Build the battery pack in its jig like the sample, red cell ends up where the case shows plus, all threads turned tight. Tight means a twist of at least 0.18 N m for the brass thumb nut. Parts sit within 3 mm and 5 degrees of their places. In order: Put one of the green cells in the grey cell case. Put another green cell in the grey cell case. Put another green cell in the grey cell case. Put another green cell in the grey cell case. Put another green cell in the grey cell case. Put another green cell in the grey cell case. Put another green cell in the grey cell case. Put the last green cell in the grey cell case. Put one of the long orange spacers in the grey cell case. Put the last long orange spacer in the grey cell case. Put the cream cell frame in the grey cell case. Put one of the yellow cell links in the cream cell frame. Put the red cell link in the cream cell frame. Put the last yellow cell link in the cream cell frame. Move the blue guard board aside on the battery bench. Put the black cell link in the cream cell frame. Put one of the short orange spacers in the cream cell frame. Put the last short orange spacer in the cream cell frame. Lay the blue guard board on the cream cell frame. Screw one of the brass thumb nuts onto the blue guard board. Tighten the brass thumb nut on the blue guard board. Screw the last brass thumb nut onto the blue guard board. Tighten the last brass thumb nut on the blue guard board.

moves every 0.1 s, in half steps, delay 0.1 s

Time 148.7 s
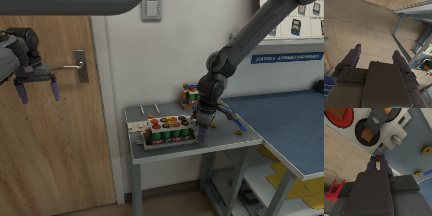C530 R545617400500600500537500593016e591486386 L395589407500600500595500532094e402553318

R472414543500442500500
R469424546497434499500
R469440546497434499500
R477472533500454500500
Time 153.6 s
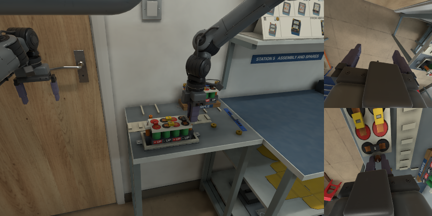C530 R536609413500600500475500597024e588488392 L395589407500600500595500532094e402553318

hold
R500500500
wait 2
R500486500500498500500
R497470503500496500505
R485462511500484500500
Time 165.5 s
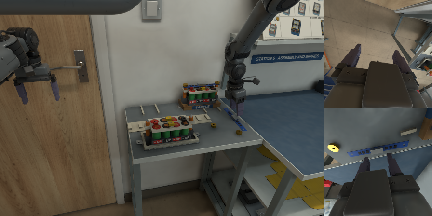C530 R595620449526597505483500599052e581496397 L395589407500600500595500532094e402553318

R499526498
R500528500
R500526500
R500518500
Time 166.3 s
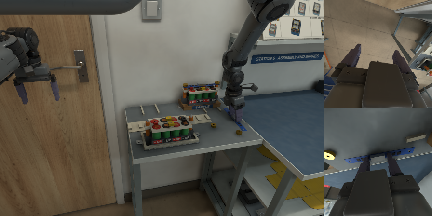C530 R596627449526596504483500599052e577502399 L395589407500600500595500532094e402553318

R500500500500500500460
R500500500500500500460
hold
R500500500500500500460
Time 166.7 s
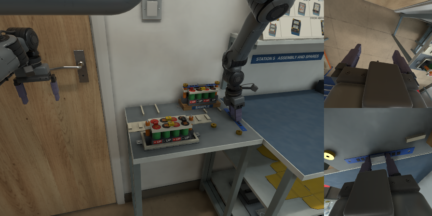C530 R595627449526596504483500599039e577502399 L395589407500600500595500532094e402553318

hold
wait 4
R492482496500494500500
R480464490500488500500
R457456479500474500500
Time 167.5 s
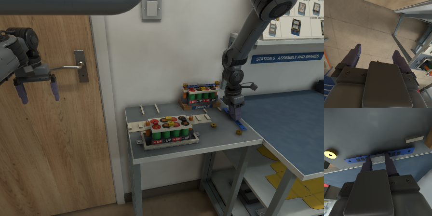C530 R593623448526596506479500598039e580498397 L395589407500600500595500532094e402553318

R432456466500460500500
R418456458500452500500
R414456457498450501500
R414456457499450503500
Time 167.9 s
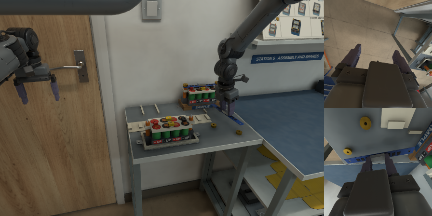C530 R576613440523596514447500585039e588488391 L395589407500600500595500532094e402553318

R414458457499450503500
R414460457500450500500
R412462458500450500500
R411468456498448501500
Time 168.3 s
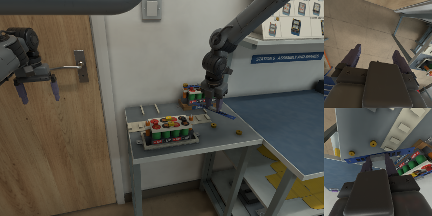C530 R557604430516596522418500558039e592482387 L395589407500600500595500532094e402553318

R411470454498448501500
R408474453500448500500
R406476454501446502500e495500510
R406478454499446503500
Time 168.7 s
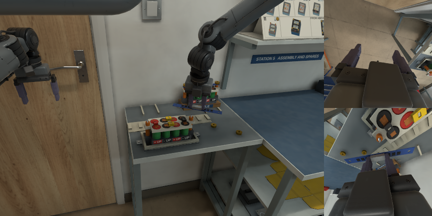C530 R536598420505596526402500520039e592482387 L395589407500600500595500532094e402553318

R407478456500448500500
R410484452500450500500
R420490457498454501500
R449504473498468501500
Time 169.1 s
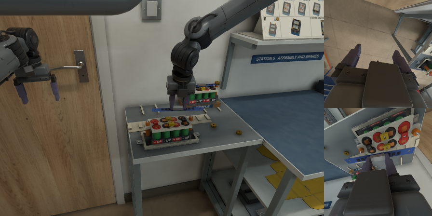C530 R517594410495597526402500481039e588487392 L395589406500600500595500532094e402553318

R475516487500484500500
R492514494
hold
hold
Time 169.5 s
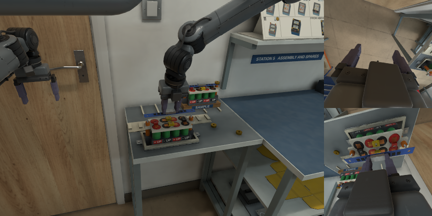C530 R514596408493597525403500474039e586489393 L395589407500600500595500532094e402553318

hold
R501506502
R501512502
R500516500500502500500
R500518500
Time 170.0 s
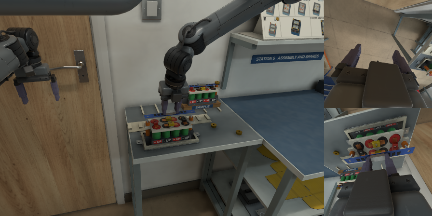C530 R514598408494597525403500475039e586490394 L395589407500600500595500532094e402553318

R500518500
R500518500
R502518499
R500514500
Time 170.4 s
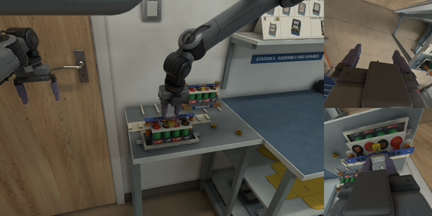C530 R514602408494597525403500475039e585492394 L395589407500600500595500532094e402553318

R500508500
hold
hold
R500502500500500500510
R500502500500500500508
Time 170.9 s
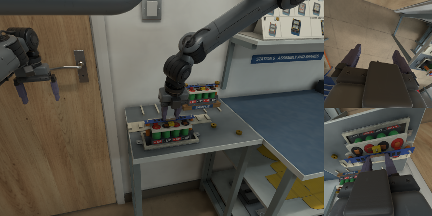C530 R514604408494596526403500475039e585493394 L395589407500600500595500532094e402553318

hold
hold
hold
hold
hold
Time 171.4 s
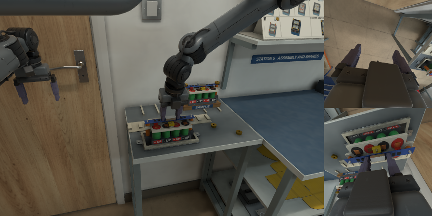C530 R514604408494596525403500475049e585493394 L395589407500600500595500532094e402553318

hold
hold
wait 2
R502484499
R505470503498498501491
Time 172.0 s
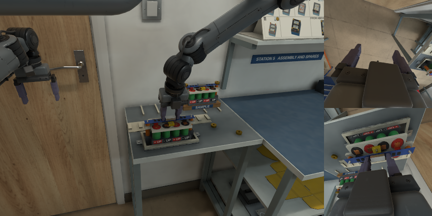C530 R514602408494597525403500475047e585492394 L395589407500600500595500532094e402553318

R518464511497492499500
R536464518495484497500
R559474524492474496500
R577488533490466495500
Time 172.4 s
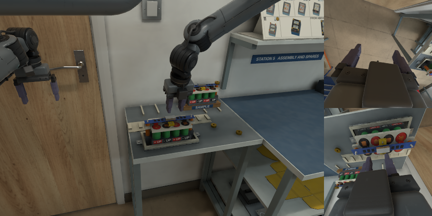C530 R522595412492598521407501463038e591484389 L395589407500600500595500532094e402553318

R585504539489462493500
R587516538489460493500
R587528538489462493500
R584538537489462493500
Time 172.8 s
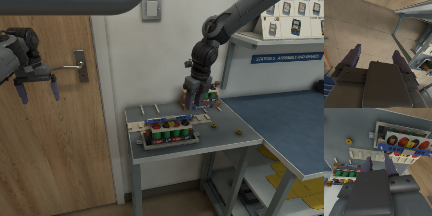C530 R541598420493599510422501438038e594478385 L395589407500600500595500532094e402553318

R580550536491464492500
R577558535492466490500
R574564532492468490500
R565562529493470492500e474530534
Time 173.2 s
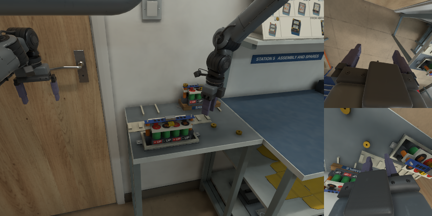C530 R558611428498600502441500419038e590484389 L395589407500600500595500532094e402553318

R542552519496480495500
R521540512499490498500
R509524501
hold
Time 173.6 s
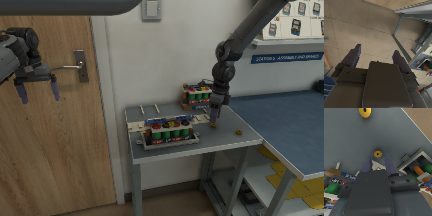C530 R565620431499600500450499413038e586489394 L395589407500600500595500532094e402553318

hold
hold
hold
R501510497
R501520497
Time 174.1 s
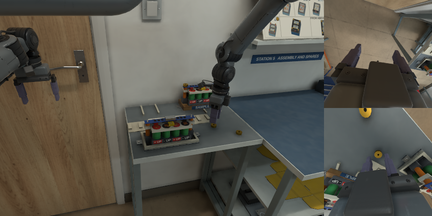C530 R565620431500600500450500414038e586489394 L395589407500600500595500532094e402553318

R501526497
R500528500
R500526500
R500520500
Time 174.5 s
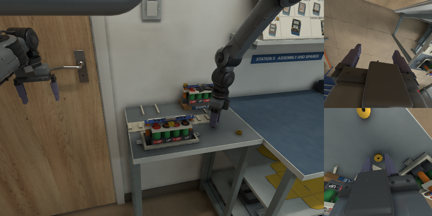C530 R565626430500600500450500414038e583493396 L395589407500600500595500532094e402553318

hold
R500502500
R500500500502500499462
hold
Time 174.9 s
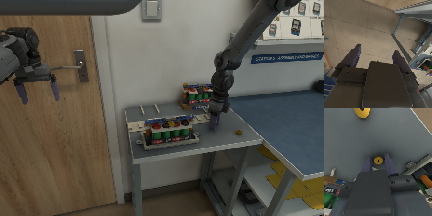C530 R565628430500600500450500414038e583494396 L395589407500600500595500532094e402553318

hold
hold
hold
hold
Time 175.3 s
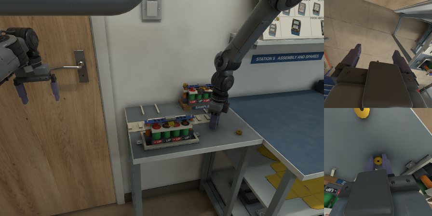C530 R565628430500600501450500414024e583494396 L395589407500600500595500532094e402553318

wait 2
R495480497500496500500
R485460492500490500500
R468446481499474498500
R449438469498460501500
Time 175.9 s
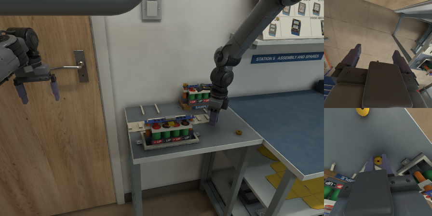C530 R561620428500600501459501409024e586489394 L395589407500600500595500532094e402553318

R437434462498454501500
R436434460500452500500
R436434460500452500500
R438436462498452501500
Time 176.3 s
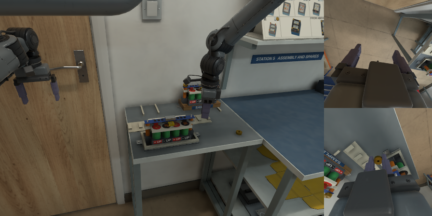C530 R547605419500600501494501400024e590482390 L395589407500600500595500532094e402553318

R442440465498454501500
R447452467500460500500
R463480479500474500500
R483506489498488501500
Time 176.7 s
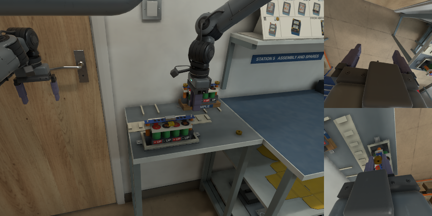C530 R536596413500600501523501403024e591480390 L395589407500600500595500532094e402553318

R495510497498496501500
R498504501500498500500
hold
hold
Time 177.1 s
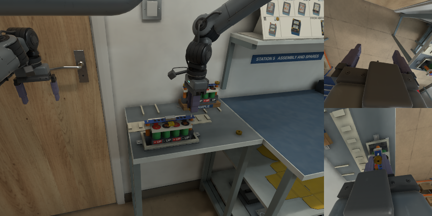C530 R535597412500600500526500403024e590481390 L395589407500600500595500532094e402553318

R502508499
R502516499
R500518500
R501518502
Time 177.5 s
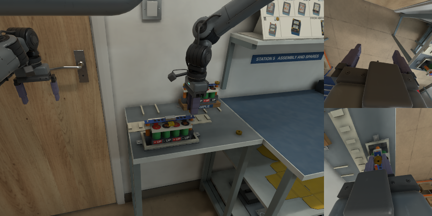C530 R536600412500600500526500403024e590483391 L395589407500600500595500532094e402553318

R500518500
R499516498
R500510500
hold
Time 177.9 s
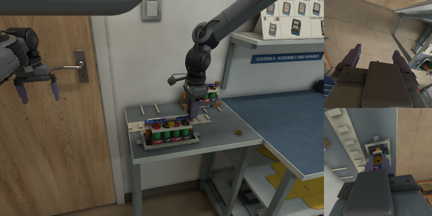C530 R536603412500600500526500403024e589484392 L395589407500600500595500532094e402553318

hold
R500502500500516500500
R500502500500534500500
R500502500500562500500
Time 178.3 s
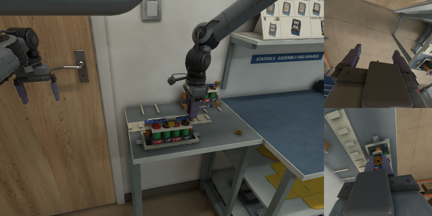C530 R536603412500600500514500401023e589484392 L395589407500600500595500532094e402553318

R500502500500588500500e499498503
R500502500500602500500
R500502500500608500500
R500502500500610500500
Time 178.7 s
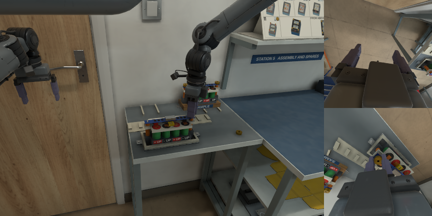C530 R536603412500600500443500418023e589484392 L395589407500600500595500532094e402553318

R500502500500610500500
R500502500500612500500
R500502500500612500500
R498502501500610500500
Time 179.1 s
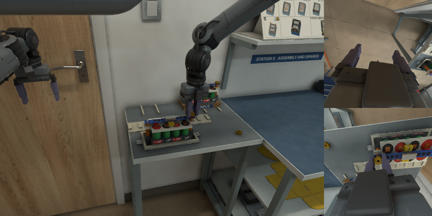C530 R535603412500600500401500487023e589485391 L395589407500600500595500532094e402553318

R498502501500610500500e497500505
R498502501500612500500
R498502501500612500500
R498502501500610500500
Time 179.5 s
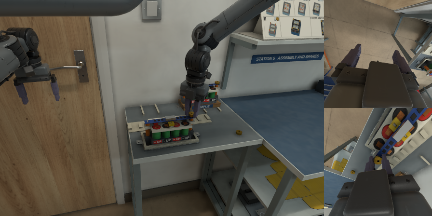C530 R535603412500600500425500566023e589485391 L395589407500600500595500532094e402553318

R498502501500610500500
R500502500500610500500
R500502500500612500500
R501502502500612500500
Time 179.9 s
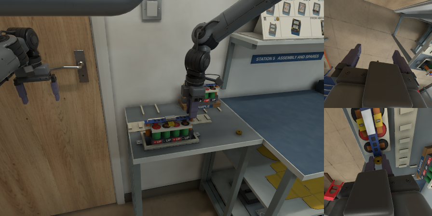C530 R535603412500600500499500600023e589486391 L395589407500600500595500532094e402553318

R501502502500610500500
R501502502500610500500
R501502502500610500500e499498503
R501502502500610500500
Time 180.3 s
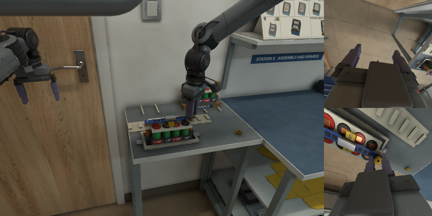C530 R535603413500600500573500568023e589486390 L395589407500600500595500532094e402553318

R501502502500610500500
R500502500500606500500
R500502500500598500500
R500502500500574500500
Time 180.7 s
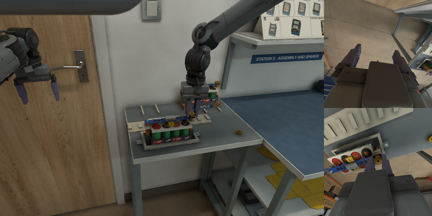C530 R535603413500600500600500495023e589487390 L395589407500600500595500532094e402553318

R500502500500546500500
R500502500500522500500
hold
hold
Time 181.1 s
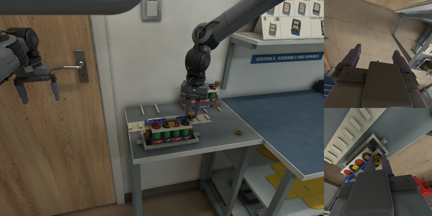C530 R535603413500600500597500474023e589487390 L395589407500600500595500532094e402553318

R500502500500500500510
hold
hold
hold
R500500500500498500500
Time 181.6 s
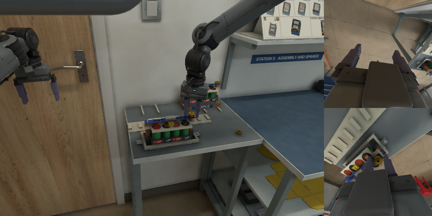C530 R535603413500600500597500474033e589487390 L395589407500600500595500532094e402553318

R500500500500484500500
R500500500500464500500
R500500500500434500500
R500500500500408500500
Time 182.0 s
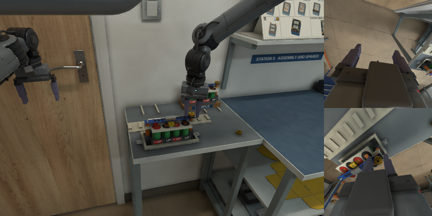C530 R535603413500600500600500503033e589487390 L395589407500600500595500532094e402553318

R499500498500394500500
R499502498500388500500e498494507
R500502500500386500500
R499498503500386500500
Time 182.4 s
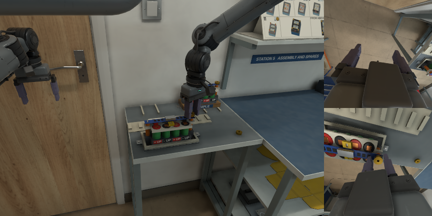C530 R535604412500600500565500576033e589486391 L395589407500600500595500532094e402553318

R500500500500386500500
R500500500500386500500
R500500500500386500500
R500500500500386500500
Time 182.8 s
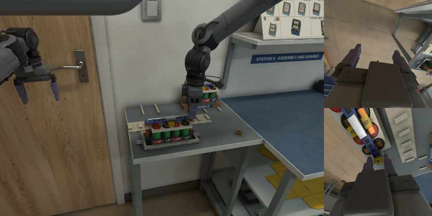C530 R535604412500600500483500598033e589486391 L395589407500600500595500532094e402553318

R502500499500386500500
R502500499500386500500
R499500498500386500500e496494508
R499500498500384500500
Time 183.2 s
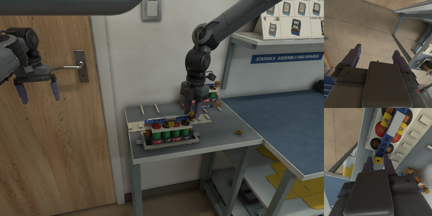C530 R536604412500600500413500550033e589485391 L395589407500600500595500532094e402553318

R499500503500384500500
R500500500500386500500
R500500500500386500500
R500500500500386500500
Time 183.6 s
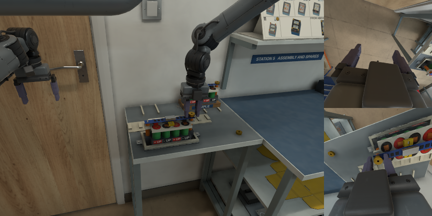C530 R535604412500600500407500464033e589485392 L395589407500600500595500532094e402553318

R500500500500386500500
R500500500500386500500
R500500500500386500500
R500500500500386500500e494494508
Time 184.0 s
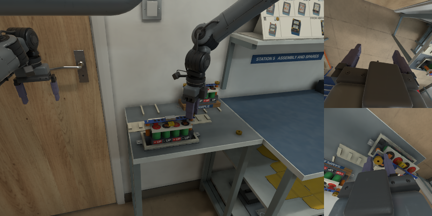C530 R535604412500600500468500405033e588485392 L395589407500600500595500532094e402553318

R500500500500390500500
R499500503500398500500
R500500500500424500500
R500500500500452500467
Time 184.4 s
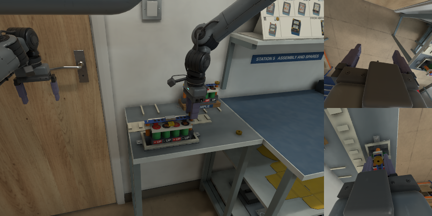C530 R535604412500600500540500408033e588484393 L395589407500600500595500532094e402553318

R500500500500476500500
hold
hold
hold
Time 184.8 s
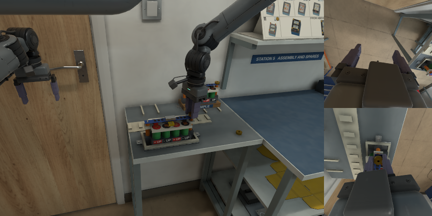C530 R535604412500600500550500413023e588484393 L395589407500600500595500532094e402553318

hold
R500500500500502500500
R500500500500516500500
R500500500500536500500
R500500500500566500500
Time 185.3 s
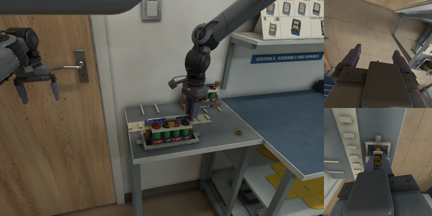C530 R535604412500600500541500409023e588484393 L395589407500600500595500532094e402553318

R500500500500592500500
R500500500500606500500
R500500500500612500500
R500500500500614500500
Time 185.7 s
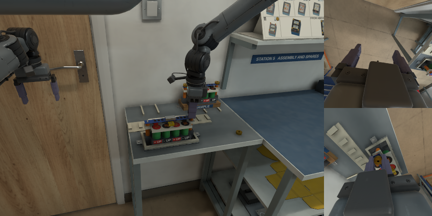C530 R535604412500600500472500404023e588485392 L395589407500600500595500532094e402553318

R500500500500614500500
R500500500500614500500e501498502
R500500500500616500500
R500500500500616500500
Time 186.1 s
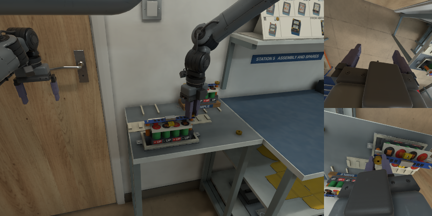C530 R535604412500600500408500461023e588485392 L395589407500600500595500532094e402553318

R500500500500614500500
R500500500500614500500
R500500500500614500500
R500500500500614500500
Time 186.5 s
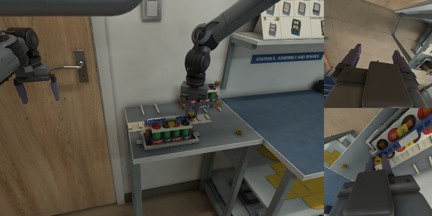C530 R535604412500600500411500546023e589486391 L395589407500600500595500532094e402553318

R500500500500614500500
R500500500500614500500e497498503
R500500500500616500500
R500500500500616500500
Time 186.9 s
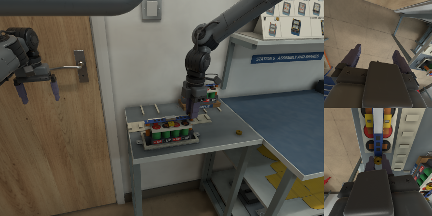C530 R535604412500600500479500598023e589486391 L395589407500600500595500532094e402553318

R500500500500614500500
R500500500500614500500
R500500500500614500500
R500500500500614500500
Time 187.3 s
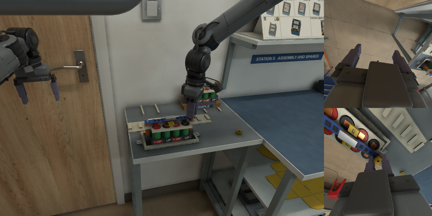C530 R535604412500600500562500579023e589487390 L395589407500600500595500532094e402553318

R500500500500614500500
R500500500500610500500
R500500500500602500500
R500500500500578500500e496498506
